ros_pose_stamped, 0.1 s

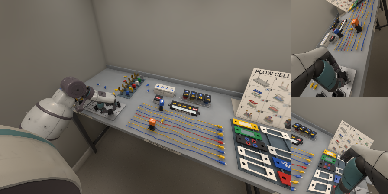R 629 -230 222, 0 0 -100, 100 0 0, 119, tips 21 -14 152, 30 130 154, 6 130 155. L 463 512 50, 11 17 -98, -88 48 -2, 8, tips 22 -38 153, 24 -78 155, 9 -55 79. Base. Head 36 40. Camera 198 50 561, 62 45 -64, 59 -81 0
right_pose: {position: {x: 0.6290, y: -0.2299, z: 0.2223}, orientation: {x: 0.707, y: 0.707, z: 0.000, w: 0.000}}
right_gripper: {position: 0.1190}
right_thumb: {thumb_x: 0.0213, thumb_y: -0.0135, thumb_z: 0.1519}
right_index: {index_x: 0.0300, index_y: 0.1296, index_z: 0.1536}
right_middle: {middle_x: 0.0057, middle_y: 0.1302, middle_z: 0.1545}
left_pose: {position: {x: 0.4628, y: 0.5120, z: 0.0498}, orientation: {x: -0.508, y: 0.856, z: 0.043, w: 0.089}}
left_gripper: {position: 0.0079}
left_thumb: {thumb_x: 0.0216, thumb_y: -0.0385, thumb_z: 0.1531}
left_index: {index_x: 0.0238, index_y: -0.0780, index_z: 0.1549}
left_middle: {middle_x: 0.0091, middle_y: -0.0555, middle_z: 0.0791}
base: {forward: 0.0000, left: 0.0000, turn_left: 0.000}
head: {pan: 0.628, tilt: 0.699}

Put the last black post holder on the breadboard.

right_pose: {position: {x: 0.6288, y: -0.2300, z: 0.2222}, orientation: {x: 0.707, y: 0.707, z: 0.000, w: 0.001}}
left_pose: {position: {x: 0.4637, y: 0.5124, z: 0.0453}, orientation: {x: -0.508, y: 0.856, z: 0.040, w: 0.089}}
left_gripper: {position: 0.0000}
left_thumb: {thumb_x: 0.0226, thumb_y: -0.0471, thumb_z: 0.1511}
left_index: {index_x: 0.0253, index_y: -0.0687, index_z: 0.1528}
left_middle: {middle_x: 0.0091, middle_y: -0.0547, middle_z: 0.0796}
base: {forward: 0.0000, left: -0.0001, turn_left: 0.000}
